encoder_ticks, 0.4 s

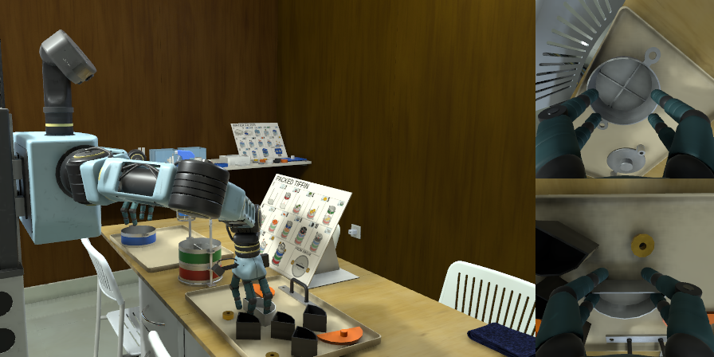R joints 99 70 -122 118 -102 66 144, 411 -293 34, 7 0 -100, 6 100 0, 41, tips 19 -28 131, 19 29 131, -19 44 131, -19 -43 131. L joints 100 93 -109 106 -93 82 46, 386 467 94, 0 0 -100, 84 54 0, 66, tips 19 41 131, 19 -41 131, -19 -41 131, -19 41 131. Torso joints 628. Base. Camera -167 -1255 524, 54 83 -16, 84 -54 1
3176,2844,664,3391,887,2796,3683,41,19,-28,131,19,29,131,-19,44,131,-19,-43,131,3188,3103,809,3256,991,2977,2577,66,19,41,131,19,-41,131,-19,-41,131,-19,41,131,628,0,0,2048

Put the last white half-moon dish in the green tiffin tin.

3238,2882,714,3430,948,2888,3662,40,19,-28,131,19,28,131,-19,56,129,-19,-55,129,3188,3103,809,3256,991,2977,2577,66,19,41,131,19,-41,131,-19,-40,131,-19,42,131,628,0,0,2048
